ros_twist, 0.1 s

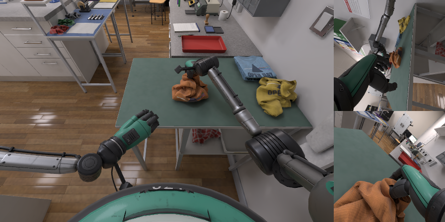R 648 -109 952, 20 3 -98, 96 17 20, 2, tips 14 38 124, 17 55 125, 4 55 124, -13 51 122, -28 51 109. L 336 74 988, 73 -7 -68, -35 82 -45, 52, tips 15 -13 125, 21 -80 125, 4 -80 125, -12 -81 121, -28 -83 109. Base. Head 0 52. Camera 86 0 1416, 60 0 -80, 0 -100 0

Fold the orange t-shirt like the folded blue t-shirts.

right_twist: {linear: {x: 0.031, y: 0.000, z: 0.007}, angular: {x: 0.00, y: 0.00, z: 0.00}}
right_gripper: {position: 0.000}
right_thumb: {thumb_x: -0.003, thumb_y: -0.028, thumb_z: 0.015}
right_index: {index_x: -0.001, index_y: 0.016, index_z: -0.004}
right_middle: {middle_x: 0.004, middle_y: 0.016, middle_z: 0.006}
right_ring: {ring_x: -0.003, ring_y: 0.015, ring_z: -0.004}
right_little: {little_x: 0.000, little_y: 0.010, little_z: 0.000}
left_twist: {linear: {x: 0.000, y: 0.000, z: 0.000}, angular: {x: 0.00, y: 0.00, z: 0.00}}
left_gripper: {position: 0.052}
left_thumb: {thumb_x: 0.000, thumb_y: 0.000, thumb_z: 0.000}
left_index: {index_x: 0.000, index_y: 0.000, index_z: 0.000}
left_middle: {middle_x: 0.000, middle_y: 0.000, middle_z: 0.000}
left_ring: {ring_x: 0.000, ring_y: 0.000, ring_z: 0.000}
left_little: {little_x: 0.000, little_y: 0.000, little_z: 0.000}
cmd_vel: {linear: {x: 0.000, y: 0.000}, angular: {z: 0.00}}
head: {pan: 0.00, tilt: 0.00}
